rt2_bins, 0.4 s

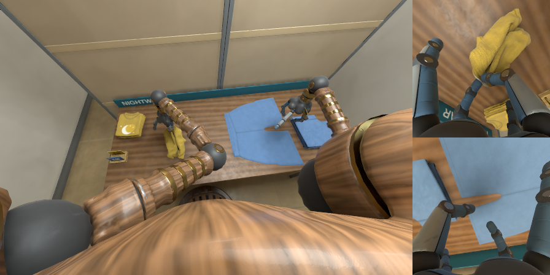R 547 -658 189, 0 0 -100, 87 49 0, 45, tips 0 -33 179, 146 0 157, 0 32 179, -146 0 158. L 629 143 153, 1 0 -100, -100 1 -1, 0, tips 0 13 174, 116 0 177, 3 -7 172, -116 0 177. Base. Camera 98 -16 969, 44 -7 -89, -16 -99 0

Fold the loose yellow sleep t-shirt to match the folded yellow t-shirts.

0 128 128 128 128 128 128 195 128 128 128 128 128 128 128 128 128 128 128 128 153 127 111 128 135 128 255 128 128 128 128 128 128 128 128 128 128 128 128 128 128 128
